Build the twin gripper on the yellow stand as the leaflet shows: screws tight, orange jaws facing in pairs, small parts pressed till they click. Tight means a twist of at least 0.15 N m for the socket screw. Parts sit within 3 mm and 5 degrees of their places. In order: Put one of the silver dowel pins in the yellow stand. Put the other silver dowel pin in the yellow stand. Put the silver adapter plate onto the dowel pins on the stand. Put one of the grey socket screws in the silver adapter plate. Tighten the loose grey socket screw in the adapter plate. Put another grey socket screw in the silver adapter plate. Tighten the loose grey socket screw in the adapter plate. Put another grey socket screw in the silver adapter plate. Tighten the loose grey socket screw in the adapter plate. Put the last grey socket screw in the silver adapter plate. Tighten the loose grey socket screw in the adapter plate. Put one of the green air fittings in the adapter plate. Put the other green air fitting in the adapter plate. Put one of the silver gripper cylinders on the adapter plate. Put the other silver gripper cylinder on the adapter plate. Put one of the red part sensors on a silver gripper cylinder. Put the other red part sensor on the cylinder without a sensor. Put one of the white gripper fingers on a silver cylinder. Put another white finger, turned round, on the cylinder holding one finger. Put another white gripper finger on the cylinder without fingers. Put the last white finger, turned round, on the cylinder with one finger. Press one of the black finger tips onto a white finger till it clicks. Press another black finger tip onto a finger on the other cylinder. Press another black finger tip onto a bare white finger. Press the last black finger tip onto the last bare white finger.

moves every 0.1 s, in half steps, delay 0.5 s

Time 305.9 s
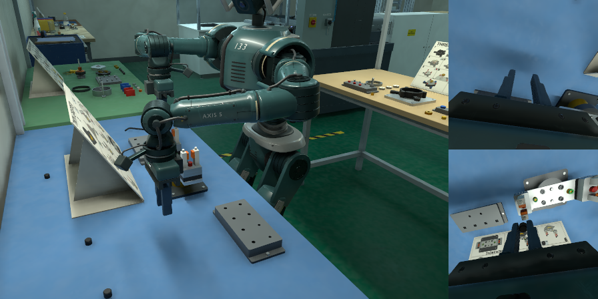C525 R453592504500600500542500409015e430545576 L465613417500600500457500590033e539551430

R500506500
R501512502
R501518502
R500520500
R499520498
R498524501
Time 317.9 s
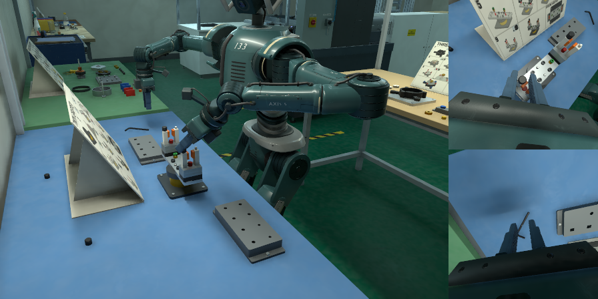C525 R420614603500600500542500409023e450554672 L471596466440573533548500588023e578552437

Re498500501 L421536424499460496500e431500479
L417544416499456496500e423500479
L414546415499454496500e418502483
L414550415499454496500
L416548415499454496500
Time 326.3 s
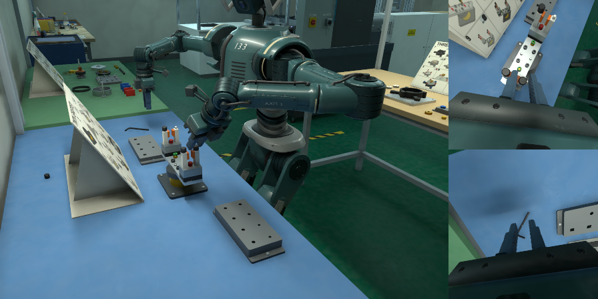C525 R420614603500600500542500409023e450555672 L479596471460579546576499565023e575552435

L521530452472500475500
L516528464478500482500
L518530461478500482500
L521536458477500478500
Re498500501 L522546454472500475500e475496493
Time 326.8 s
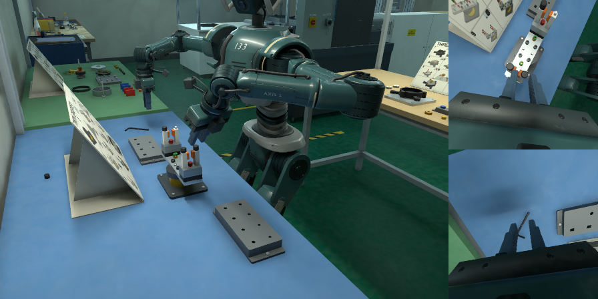C525 R420613603500600500542500409023e450555672 L481592467465584541576499565023e574552435

L522552449470500476500
L516544462478500484500
L511536480488500489500
L504520493
hold
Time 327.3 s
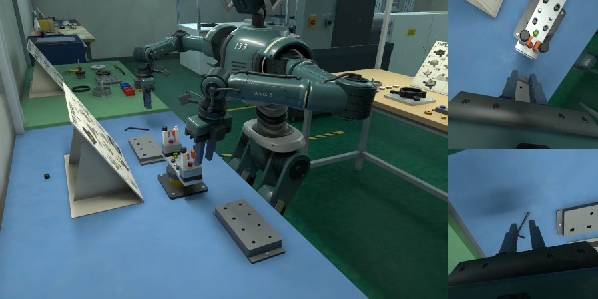C525 R420613603500600500542500409023e450555672 L487601454486598517576499565023e568552433

hold
hold
B503503500
B512509500
B523517501
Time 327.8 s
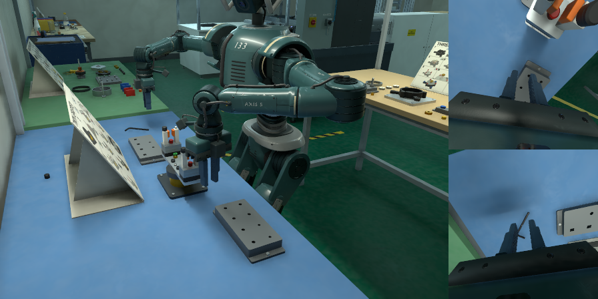C525 R420614603500600500542500409023e450555672 L490612446500600500576500565023e564552432

B530522502
B530521502
B521515501
B509506500
hold
hold
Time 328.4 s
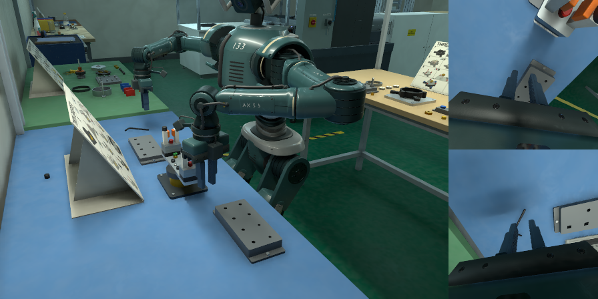C525 R417613598500600500543500409023e447555667 L488612441500600500576500565023e561552427

hold
hold
hold
hold
R488496489490492507521
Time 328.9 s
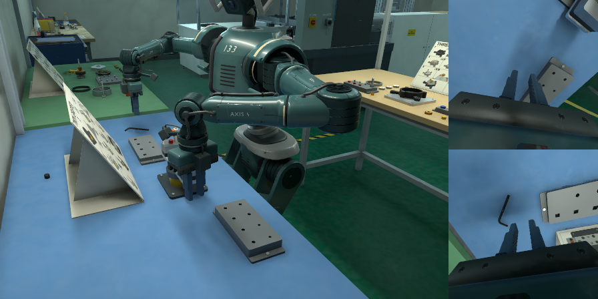C525 R411614587500600500543500410023e440555656 L482612430500600500575500566023e556552417

R474492476475482516500
R460490464462472520500
R453486454451464523500
R449482448444460523500
R451478448441460520500
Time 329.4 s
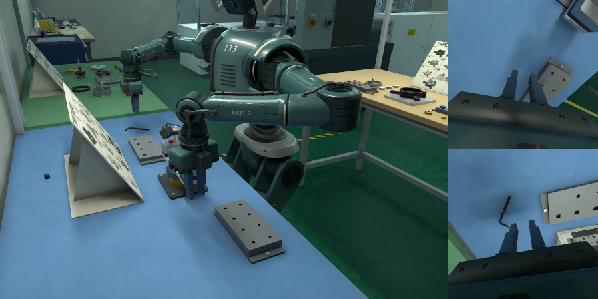C525 R411613587499600499544500410023e441555657 L482612430500600500575500566023e556552417

R451476448440460516500
R452476450439462512500
R454474451437462506500
R457474452436462502500
R459474454437462498500
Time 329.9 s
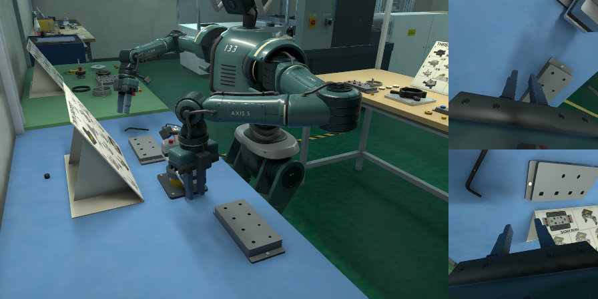C525 R400610576488589457571477433044e447554661 L482612430500600500575500566023e556552417

R460474456440462495500
R463480461443464492500
R469488467450466488500e436558398
R474498475459472487500
R480510483472482492500
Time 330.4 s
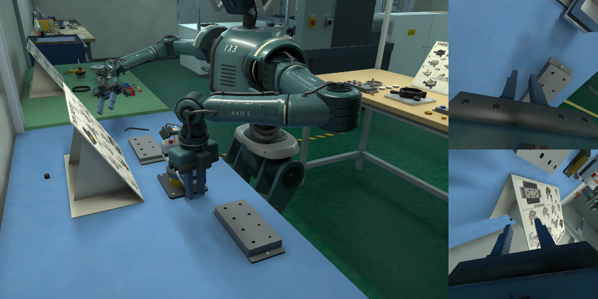C525 R387604563508550414588456483044e442558657 L482612430500600500575500566023e556552417

R491516490486490494500
R497508497
hold
R500500500500500500500
hold
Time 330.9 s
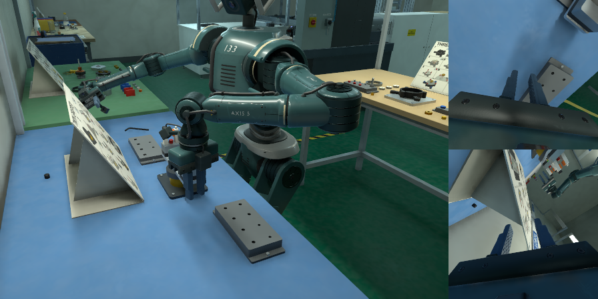C525 R379600554539505408581451532044e425574633 L482612430500600500575500566023e556552417

hold
R507502489
R516502476501498498500
R521500466
R520500463
R519500465
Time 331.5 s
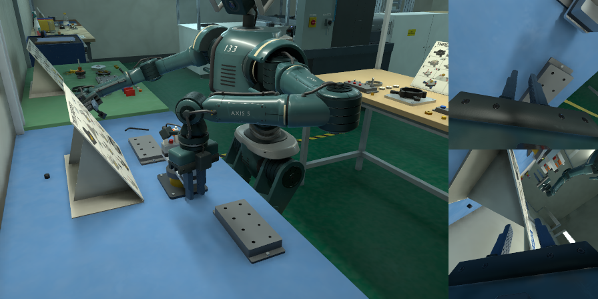C525 R378602553542500409579451537044e422578625 L482612430500600500575500566023e556552417

R514500471
R507500483
R502500493
hold
R500500500500500500460
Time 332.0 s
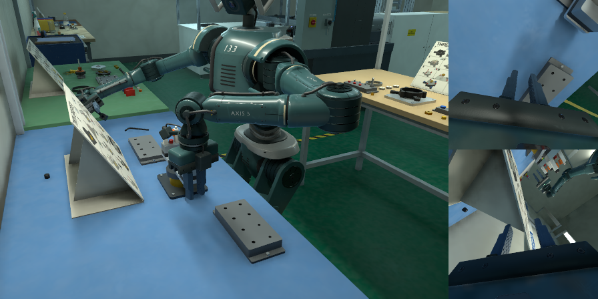C525 R382602546543500410578450537044e423578626 L482612430500600500575500566023e556552417

R500500500500500500460
R500500500500500500460
R500500500500500500466
hold
hold
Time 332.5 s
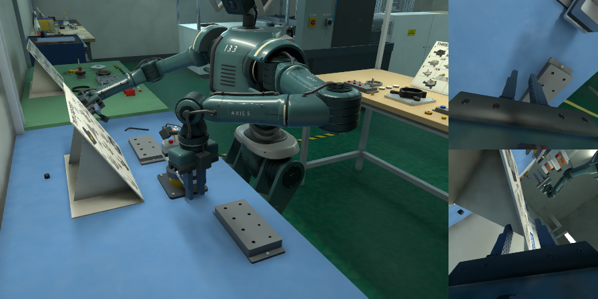C525 R384602542543500410578450537044e423579625 L482612430500600500575500566023e556552417

hold
hold
hold
R504500493
R509500483
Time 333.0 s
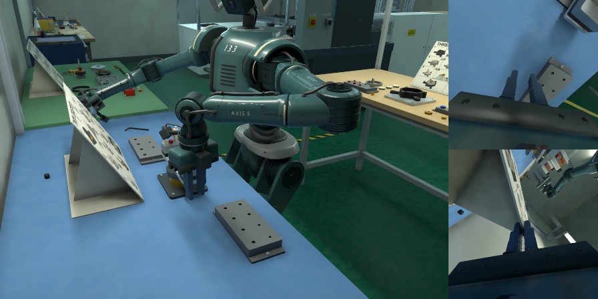C525 R384602542543500410578450537003e423579625 L482612430500600500575500566023e556552417

R515500466
R520500454
R527500444
R531500436e495502485
R534500431
R533500430
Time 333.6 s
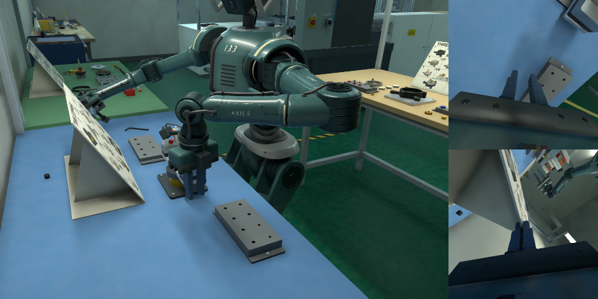C525 R385602540543500410578449537003e423579625 L482612430500600500575500566023e556552417

R534500431
R534500431
R534498431
R530498435
R526498442
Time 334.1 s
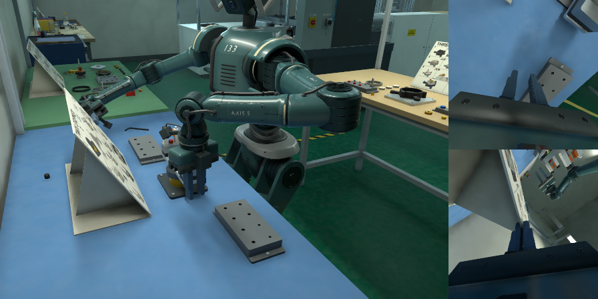C525 R393602523542500409578450537003e422580622 L482612430500600500575500566023e556552417

R523498451
R516498464500500500500
R512498476
hold
R501500498
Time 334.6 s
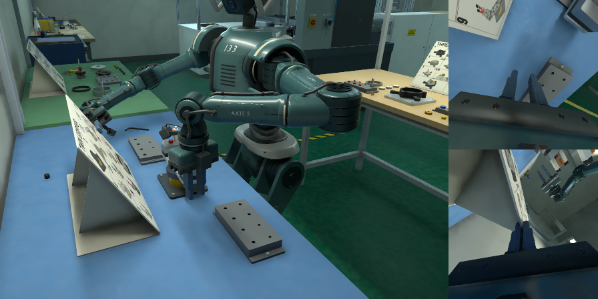C525 R402602504543500410578450537003e421583613 L482612430500600500575500566023e556552417

R500500500
hold
hold
R500500500500500500523
hold
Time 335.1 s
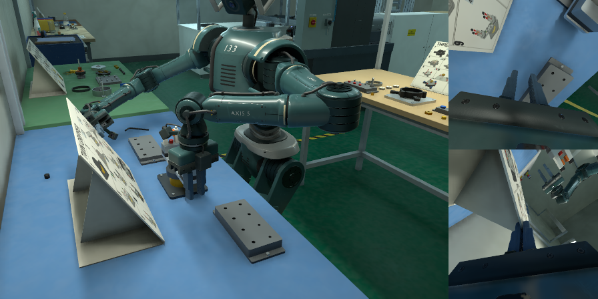C525 R405602497543500410578450537003e421585608 L482612430500600500575500566023e556552417

hold
R500500500
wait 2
R496500507
R491500517e497490509
R484500532
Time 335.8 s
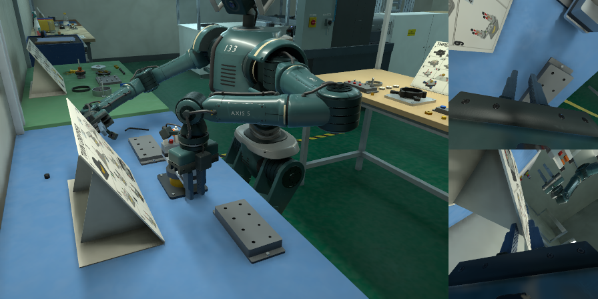C525 R405602497543500410578450537025e421585608 L482612430500600500575500566023e556552417

R480500544
R480500544
R482500537
R490492524
R497478509502502499500
R501464502511514503506
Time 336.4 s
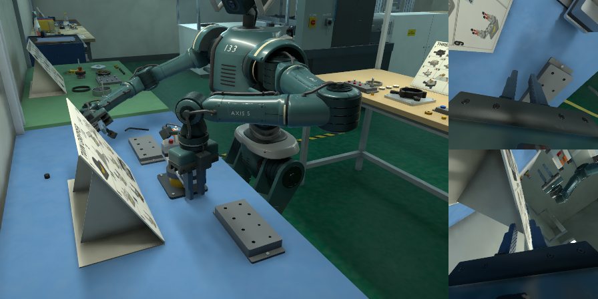C525 R403602500543500410578450537026e420583610 L482612430500600500575500566023e556552417

R506460505525532505500
R509468508533544505500
R510486512536550502500
R507498510534548500500
R505502509526538496500
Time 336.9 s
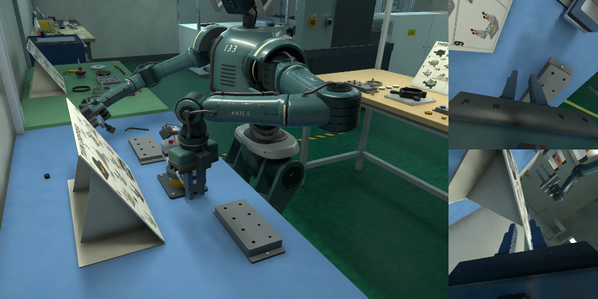C525 R400600509542501409578449536026e421581616 L482612430500600500575500566023e556552417

R504504507519530494500
R504506507517528495500
R505508509519528494500
R503510511522530491500e503372441
R502514514524534491500e510384430
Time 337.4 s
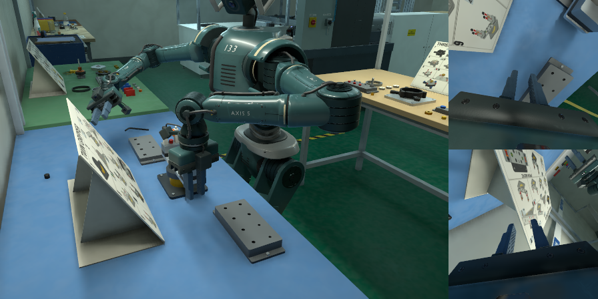C525 R402594510505529404585448489032e422561632 L482612430500600500575500566023e556552417

R503516516524536489500e515406431
R505516515525540484500e516426435
R507520515527546479500e517438430
R507522517528550475500e521440423
R507522515524554470500e527442417
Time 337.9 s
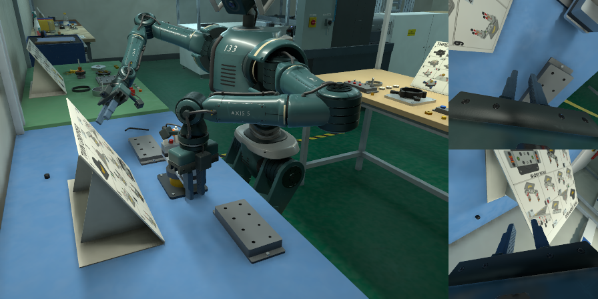C525 R403595512482545413574448457032e420530624 L482612430500600500575500566023e556552417

R500522513521556465500e528452419
R494522508518556461500e517476437
R492518502511556459500e495508468
R491520498506558457500e470544497
R484518494502558458500e455570516
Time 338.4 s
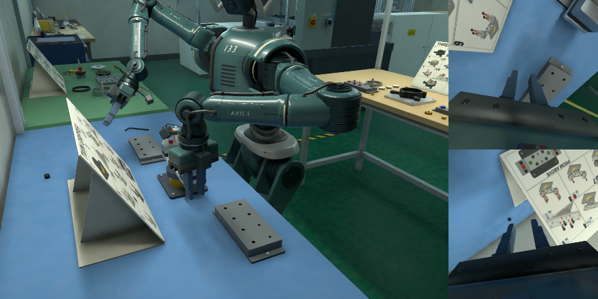C525 R405600517461569439540453422032e425510605 L482612430500600500575500566023e556553417

R479518492498556457500e452584521
R471518488492556459500e456590521
R464516484486556460500
R456516478482556461500
R449512469477556465500
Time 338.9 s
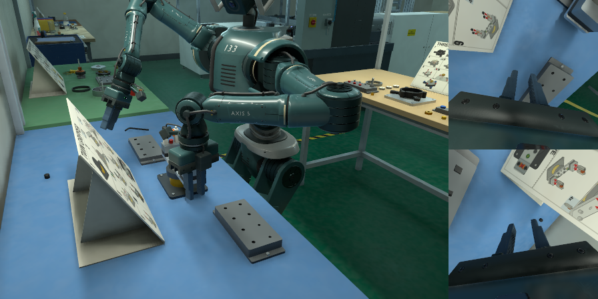C525 R403605518466589470478461410032e425508593 L482612430500600500575500566023e556552417

R444512467474556470500
R438512466471556473500
R435510463466556477500e493540496
R430510462463556480500e494536495
R428512461460556485500
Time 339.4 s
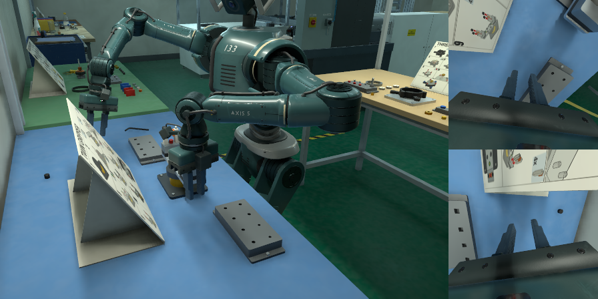C525 R394610514488596474424475441032e416528596 L482612430500600500575500566023e556552417

R426514464460556491500
R431524466463552494500
R439536470466546500500
R454544478473534502500
R478542490486516502500
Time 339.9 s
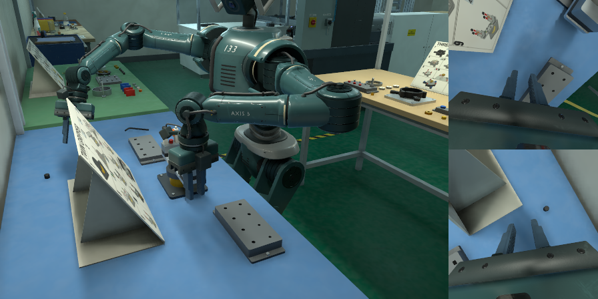C525 R378613506494589455401487489032e413541595 L482612430500600500575500566023e556553417

R495530497497506503500
R499514498
hold
hold
hold
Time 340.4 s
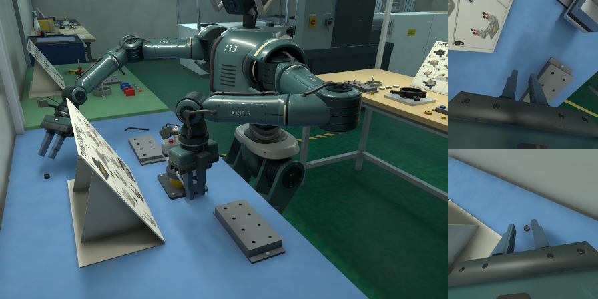C525 R359621497471570434409500540032e412552591 L482612430500600500575500566023e556552417

R501510496
R499522490
R498532486
R498538486
R500536492e506530484
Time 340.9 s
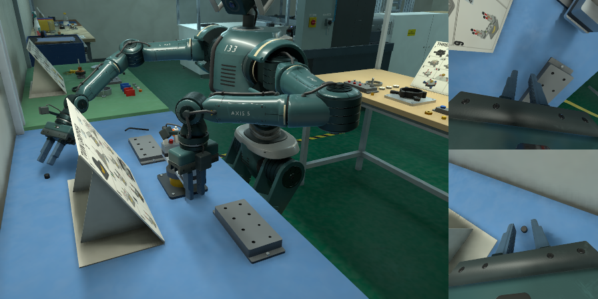C525 R358625496469568434410500543032e412554589 L482612430500600500575500566023e556552417

R499528498500500500468e503524491
R500514500e501514496
R500506500e501502498
Re499500496
hold
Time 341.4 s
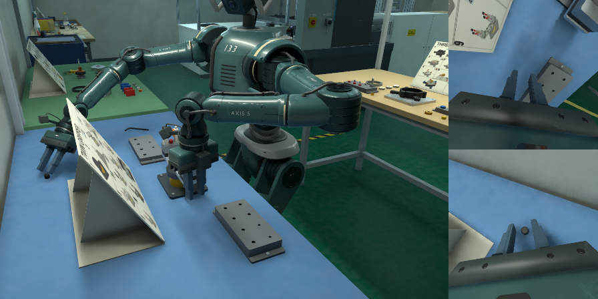C525 R358633494469568434410500543032e413561586 L482612430500600500575500566023e556552417

hold
R500498500
R500492500
R500484500
R500470500
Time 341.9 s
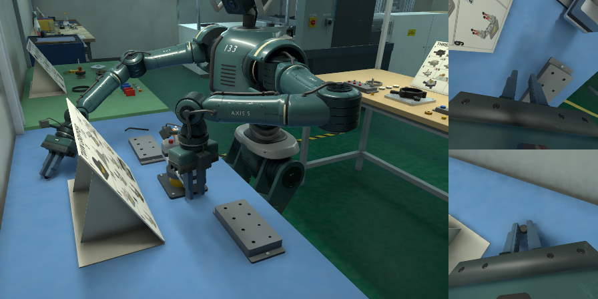C525 R358635493469568434410500543015e414564585 L482612430500600500575500566023e556552417

R500452500
R500422500e493440512
R501400502e496422516
R501384502e500422521
R502380499e504430520
R502378499e507434517
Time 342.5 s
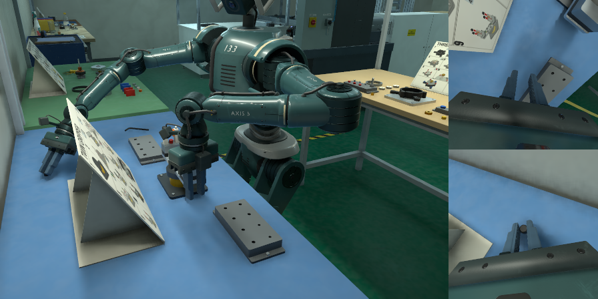C525 R358633493469568434410500543015e413561585 L482612430500600500575500566023e556552417

R502378499e510438514
R502378499e512444511
R502380501e514448511
R507396504e514454511
R514416506e512462513
